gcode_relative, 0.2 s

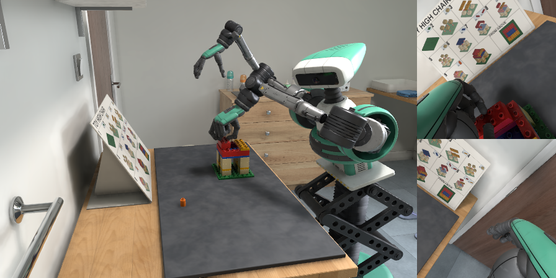R 541 -278 309, 0 -1 -100, 100 0 0, 96, tips 15 -12 123, 21 106 124, 4 106 125, -13 107 122, -28 104 102. L 561 88 130, 0 -1 -100, -100 3 0, 8, tips 17 -31 107, 18 -62 108, 7 -45 63, -10 -43 56, -22 -42 51. Base. Camera 804 1152 513, -16 -93 -32, -98 18 -1

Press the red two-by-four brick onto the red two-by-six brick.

T2 G91 G1 X0.0 Y-0.1 Z-4.8 A0.0 B0.8 C0.0 S0.0
